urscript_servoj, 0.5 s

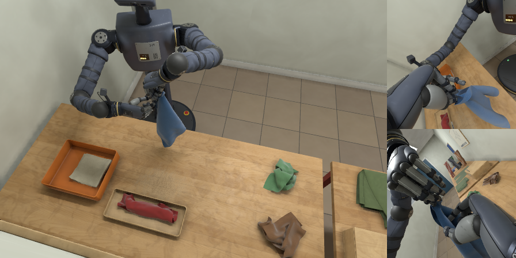R joints 62 27 -40 91 119 -58 40, 510 25 400, -60 79 -12, 79 61 -1, 5, tips 15 32 124, 15 61 126, 6 43 74, -10 40 66, -21 39 60. L joints 108 16 -67 55 126 -106 -57, 526 52 458, 0 0 -100, 41 91 0, 0, tips 12 -39 125, 21 -50 125, 5 -47 125, -12 -46 122, -28 -49 110. Torso joints 679. Base. Camera 1196 131 1219, -53 5 -85, 11 99 -1
servoj([1.0788, 0.4781, -0.7062, 1.5855, 2.0754, -1.0205, 0.6971]) # right
rq_move(243) # right
set_thumb([0.015, 0.032, 0.124]) # right
set_index([0.015, 0.061, 0.126]) # right
set_middle([0.006, 0.043, 0.074]) # right
set_ring([-0.010, 0.040, 0.066]) # right
set_little([-0.021, 0.039, 0.060]) # right
servoj([1.8876, 0.2863, -1.1762, 0.9565, 2.1962, -1.8467, -0.9953]) # left
rq_move(255) # left
set_thumb([0.012, -0.039, 0.125]) # left
set_index([0.021, -0.050, 0.125]) # left
set_middle([0.005, -0.047, 0.125]) # left
set_ring([-0.012, -0.046, 0.122]) # left
set_little([-0.028, -0.049, 0.110]) # left
set_torso([0.679])
set_base([0.000, 0.000, 0.0000])

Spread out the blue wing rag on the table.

servoj([1.0106, 0.4778, -0.7073, 1.6172, 2.0816, -1.0300, 0.6454]) # right
set_index([0.015, 0.061, 0.125]) # right
servoj([1.8879, 0.2867, -1.1761, 0.9575, 2.1964, -1.8464, -0.9948]) # left
set_thumb([0.016, -0.057, 0.119]) # left
set_index([0.020, -0.039, 0.122]) # left
set_middle([0.005, -0.045, 0.124]) # left
set_little([-0.028, -0.050, 0.110]) # left
set_base([0.000, 0.000, 0.0005])
